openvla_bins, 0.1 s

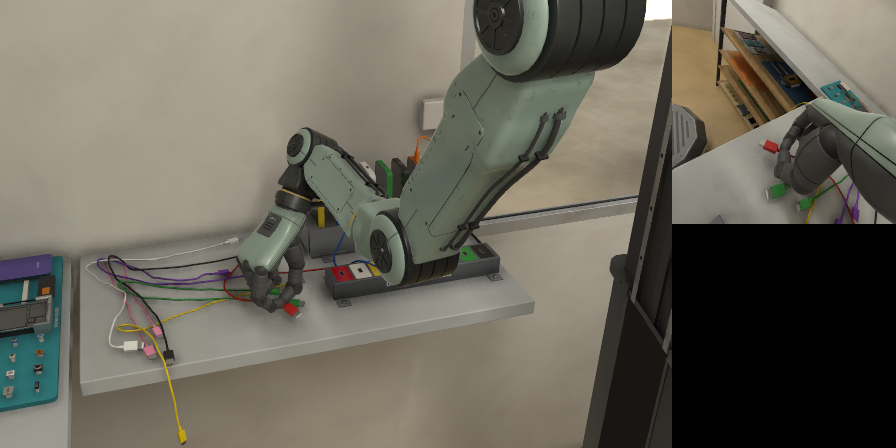R -93 137 1302, 10 89 44, -73 36 -58, 0, tips 23 48 129, 26 62 131, 8 54 75, -14 52 67. Camera 1612, -1 -88 -47

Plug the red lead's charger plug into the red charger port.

130 122 127 140 139 133 0 128 129 127 128 127 127 128 128 128 128 128 128
